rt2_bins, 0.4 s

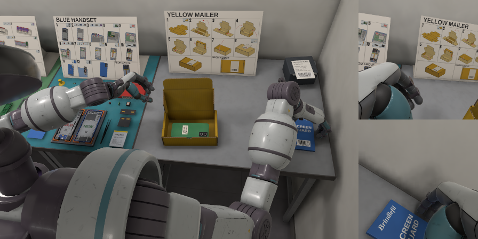R 613 -658 21, -1 -1 -100, -5 -100 1, 96, tips 21 0 153, 30 116 155, 6 116 154. L 663 -31 134, 11 -63 -77, -98 -18 0, 36, tips 22 -30 153, 30 -86 155, 6 -86 155. Base. Camera -84 -364 986, 58 17 -79, 16 -98 -10

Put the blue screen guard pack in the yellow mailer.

0 128 128 123 128 128 128 50 128 128 128 128 128 128 128 129 129 128 128 128 128 128 128 178 128 128 128 128 128 128 128 128 128 128 128 128
